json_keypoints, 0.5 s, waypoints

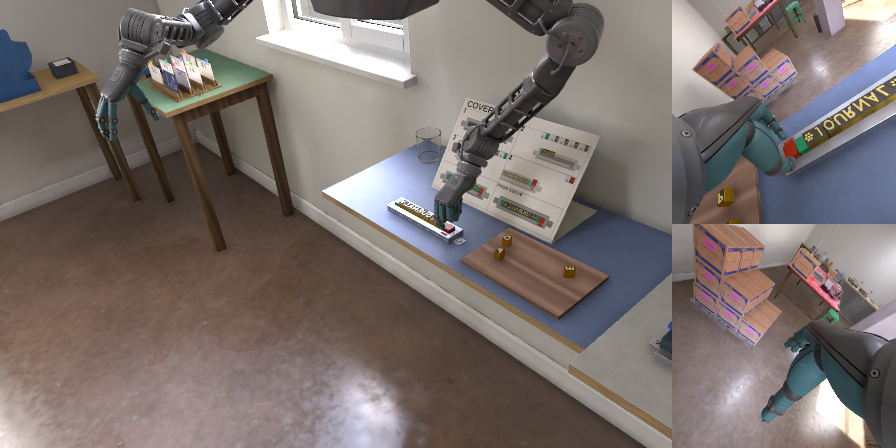R 583 -254 431, 0 0 -100, 100 0 0, 96, tips 15 -12 123, 21 106 124, 4 106 125, -13 107 122. L 58 261 41, -1 0 -100, -98 17 1, 19, tips 15 -23 124, 15 -71 125, 6 -44 74, -10 -41 66. Base. Camera 1063 957 891, -54 -63 -56, -68 72 -14
{"right": {"points": [583.1, -254.0, 550.7, 525.1, -254.0, 430.7, 641.1, -254.0, 430.7], "thumb": [14.9, -12.0, 123.1], "index": [21.1, 105.6, 124.2], "middle": [3.9, 106.3, 125.3], "ring": [-12.5, 106.7, 121.6]}, "left": {"points": [58.8, 260.8, 160.9, 38.9, 264.8, 41.0, 77.3, 258.0, 40.8], "thumb": [14.7, -23.3, 123.9], "index": [15.0, -71.1, 125.2], "middle": [6.2, -43.5, 73.9], "ring": [-9.9, -40.6, 65.6]}, "base": [0.0, 0.0, 0.000]}

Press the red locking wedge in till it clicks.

{"right": {"points": [583.1, -254.0, 550.2, 525.1, -254.1, 430.2, 641.1, -254.1, 430.2]}, "left": {"points": [59.3, 260.8, 146.8, 39.4, 264.7, 26.9, 77.9, 257.9, 26.6], "thumb": [14.6, -23.3, 123.9], "index": [14.7, -70.5, 124.8], "middle": [6.2, -43.8, 74.2]}}
